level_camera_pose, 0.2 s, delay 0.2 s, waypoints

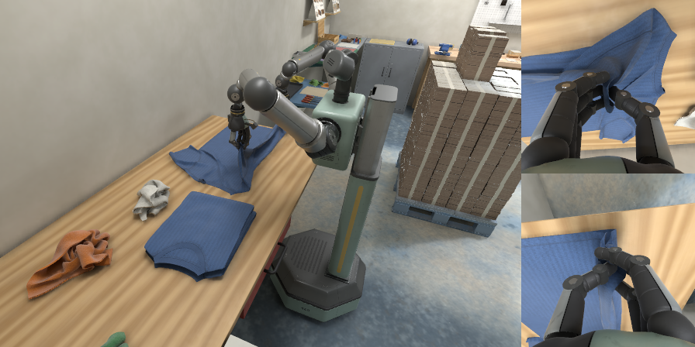R 145 701 1581, 6 100 -2, 91 -6 -41, 0, tips 0 4 138, 23 -9 140, 0 18 149, -23 -9 140. L -73 632 1166, 3 100 1, -61 3 -79, 2, tips 0 8 142, 23 -7 145, 0 -12 146, -23 -6 145. Base. Camera 1635, 2 55 83, 100 -3 0
R536675645506600498591494459000t500500500i500500500m500500500r500500500 L482658542503600501439503421002t500500500i500500500m500500500r500500500 B500500500

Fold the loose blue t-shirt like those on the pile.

R541674643514599495590485459000t500514490m500471488r500500499 L497653539516599496439506421001t500496498i500500499m500506498
